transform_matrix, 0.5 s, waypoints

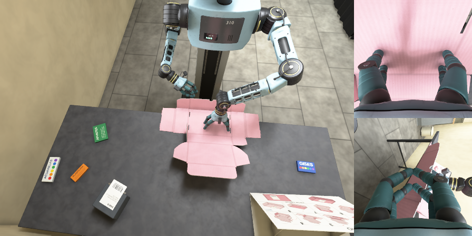R 253 -98 801, 33 84 -44, 14 41 90, 0, tips 19 -7 131, 19 6 131, -19 5 130, -19 -8 130. L 437 47 767, 13 0 -99, -1 100 0, 112, tips 19 66 131, 19 -66 131, -19 -66 131, -19 66 131. Base. Camera 961 -89 1807, -47 -8 -88, -12 99 -3
right matrix: -0.933 0.143 0.331 0.253 0.360 0.413 0.836 -0.098 -0.017 0.899 -0.437 0.801; gripper: 0.000; thumb: 0.019 -0.007 0.131; index: 0.019 0.006 0.131; middle: -0.019 0.005 0.130; ring: -0.019 -0.008 0.130
left matrix: -0.991 -0.015 0.134 0.437 -0.014 1.000 0.003 0.047 -0.134 0.001 -0.991 0.767; gripper: 0.112; thumb: 0.019 0.066 0.131; index: 0.019 -0.066 0.131; middle: -0.019 -0.066 0.131; ring: -0.019 0.066 0.131
base: 0.000 0.000 0.000

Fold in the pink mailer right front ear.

right matrix: -0.977 0.129 0.171 0.248 0.214 0.600 0.771 -0.144 -0.003 0.789 -0.614 0.801; thumb: 0.019 -0.004 0.130; index: 0.019 0.003 0.129; middle: -0.019 0.001 0.129; ring: -0.019 -0.006 0.129
left matrix: -0.991 -0.007 0.137 0.436 -0.005 1.000 0.019 0.048 -0.137 0.018 -0.990 0.759; gripper: 0.101; thumb: 0.019 0.061 0.133; index: 0.019 -0.053 0.134
